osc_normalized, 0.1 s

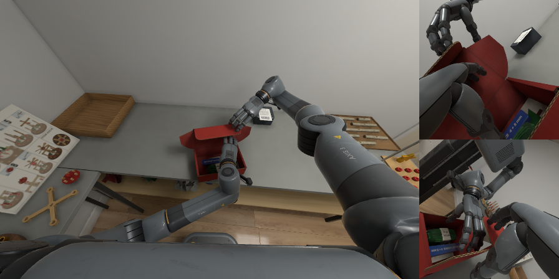R 588 -132 1002, -13 50 -86, -76 51 41, 87, tips 17 -5 124, 28 98 124, 6 98 125, -17 99 121. L 503 -80 887, 50 10 -86, -86 20 -48, 96, tips 17 32 111, 31 -122 113, 6 -122 115, -20 -123 111. Base. Head 1 52. Camera 126 3 1469, 62 1 -78, 2 -100 0

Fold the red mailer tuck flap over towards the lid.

[0.000, 0.000, 0.000, 0.000, 0.000, 0.000, -0.78, 0.000, 0.000, 0.000, 0.000, 0.000, 0.000, 0.000, 0.000, 0.000, 0.000, 0.000, 0.000, -0.016, -0.002, 0.019, -0.003, 0.042, 0.019, -1.00, 0.001, 0.006, -0.002, -0.001, 0.005, 0.008, 0.000, 0.015, 0.008, 0.007, 0.012, 0.014, 0.000, 0.000, 0.000, 0.000, 0.000]
